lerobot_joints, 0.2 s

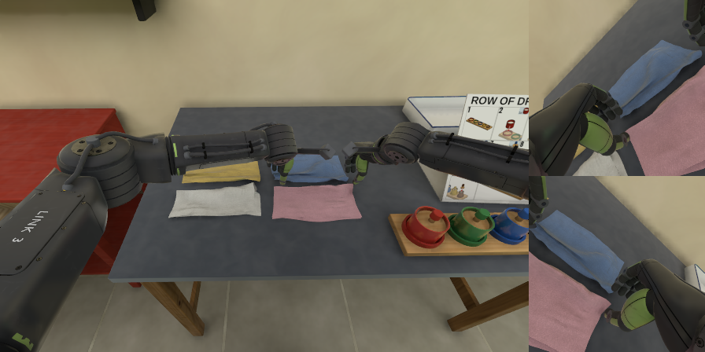R joints 86 51 -100 93 59 -49 51, 582 -252 80, 0 1 -100, 100 10 0, 31, tips 15 24 124, 21 69 125, 4 70 126, -13 69 121, -28 72 109. L joints 83 7 -96 76 48 -67 73, 582 -55 80, 1 0 -100, -99 11 -1, 31, tips 15 -24 124, 21 -70 125, 4 -69 125, -12 -70 122, -28 -72 109. Torso joints 404. Base. Head 0 46. Camera 105 -2 574, 69 0 -72, 0 -100 0
{"right_j1.pos": 86.1, "right_j2.pos": 51.4, "right_j3.pos": -100.2, "right_j4.pos": 93.2, "right_j5.pos": 58.5, "right_j6.pos": -48.9, "right_j7.pos": 50.5, "right_grip.pos": 32, "right_thumb_x.pos": 14.8, "right_thumb_y.pos": 23.8, "right_thumb_z.pos": 124.3, "right_index_x.pos": 20.6, "right_index_y.pos": 69.3, "right_index_z.pos": 124.9, "right_middle_x.pos": 3.8, "right_middle_y.pos": 69.5, "right_middle_z.pos": 125.5, "right_ring_x.pos": -12.7, "right_ring_y.pos": 69.5, "right_ring_z.pos": 121.2, "right_little_x.pos": -28.0, "right_little_y.pos": 71.8, "right_little_z.pos": 109.3, "left_j1.pos": 83.0, "left_j2.pos": 6.7, "left_j3.pos": -96.3, "left_j4.pos": 75.5, "left_j5.pos": 48.4, "left_j6.pos": -67.1, "left_j7.pos": 73.3, "left_grip.pos": 32, "left_thumb_x.pos": 15.0, "left_thumb_y.pos": -23.8, "left_thumb_z.pos": 124.4, "left_index_x.pos": 21.3, "left_index_y.pos": -69.6, "left_index_z.pos": 125.2, "left_middle_x.pos": 3.8, "left_middle_y.pos": -69.1, "left_middle_z.pos": 124.9, "left_ring_x.pos": -12.5, "left_ring_y.pos": -70.0, "left_ring_z.pos": 122.0, "left_little_x.pos": -27.8, "left_little_y.pos": -71.6, "left_little_z.pos": 108.9, "t1.pos": 404.0, "forward.pos": 0.0, "left.pos": 0.0, "turn_left.pos": 0.0, "pan.pos": 0.0, "tilt.pos": 46.1}

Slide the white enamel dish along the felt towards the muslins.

{"right_j1.pos": 86.9, "right_j2.pos": 52.2, "right_j3.pos": -99.8, "right_j4.pos": 94.6, "right_j5.pos": 59.1, "right_j6.pos": -50.1, "right_j7.pos": 50.4, "right_grip.pos": 32, "right_thumb_x.pos": 14.7, "right_thumb_y.pos": 23.7, "right_thumb_z.pos": 124.7, "right_index_x.pos": 20.7, "right_index_y.pos": 69.8, "right_index_z.pos": 125.2, "right_middle_x.pos": 3.8, "right_middle_y.pos": 69.8, "right_middle_z.pos": 125.6, "right_ring_x.pos": -12.6, "right_ring_y.pos": 69.5, "right_ring_z.pos": 121.2, "right_little_x.pos": -28.5, "right_little_y.pos": 71.6, "right_little_z.pos": 109.5, "left_j1.pos": 83.7, "left_j2.pos": 7.1, "left_j3.pos": -95.7, "left_j4.pos": 77.0, "left_j5.pos": 49.0, "left_j6.pos": -68.4, "left_j7.pos": 73.5, "left_grip.pos": 31, "left_thumb_x.pos": 15.0, "left_thumb_y.pos": -24.1, "left_thumb_z.pos": 124.3, "left_index_x.pos": 21.3, "left_index_y.pos": -69.4, "left_index_z.pos": 125.2, "left_middle_x.pos": 3.8, "left_middle_y.pos": -69.7, "left_middle_z.pos": 125.0, "left_ring_x.pos": -12.5, "left_ring_y.pos": -70.2, "left_ring_z.pos": 122.0, "left_little_x.pos": -28.2, "left_little_y.pos": -71.2, "left_little_z.pos": 109.5, "t1.pos": 404.1, "forward.pos": 0.0, "left.pos": 0.0, "turn_left.pos": 0.0, "pan.pos": 0.0, "tilt.pos": 46.1}
